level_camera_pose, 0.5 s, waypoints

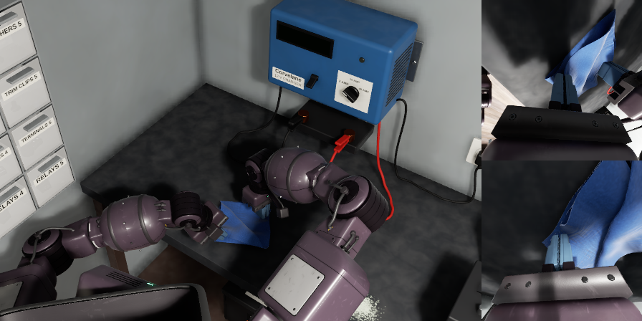R 50 1181 1033, 0 100 1, -76 0 -65, 2. L -62 1167 949, 41 86 31, 69 -51 51, 2. Camera 1198, 0 69 72, 100 1 0
R512795508500600501424500435002 L484792487541586531569449551002

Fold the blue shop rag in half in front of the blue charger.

R520782505500600501423501436001 L482778496531592524594467507000
